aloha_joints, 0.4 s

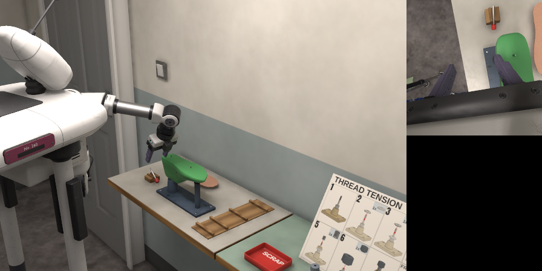R joints -53 113 93 111 91 99 -132, 722 69 193, 12 47 -88, 97 -25 0, 71. Torso joints 667. Base. Camera -613 -1112 991, 75 54 -37, 58 -82 -1
[-0.918, 1.968, 1.626, 1.945, 1.586, 1.721, -2.308, 0.65, 0.667, 0.000, 0.000, 0.000]

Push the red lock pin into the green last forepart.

[-1.043, 1.832, 1.637, 1.755, 1.583, 1.581, -2.000, 0.31, 0.667, 0.000, 0.000, 0.000]
